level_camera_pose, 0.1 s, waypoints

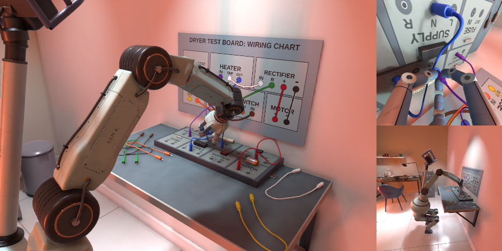R 88 436 1030, -23 73 64, -25 -68 69, 9, tips 0 -12 145, 11 6 146, -11 6 146. Base. Camera 505, 0 36 93, 100 -1 0
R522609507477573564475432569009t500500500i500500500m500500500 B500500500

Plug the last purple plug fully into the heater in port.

R522610507477575562475434571000t500505498i490495495m510495495
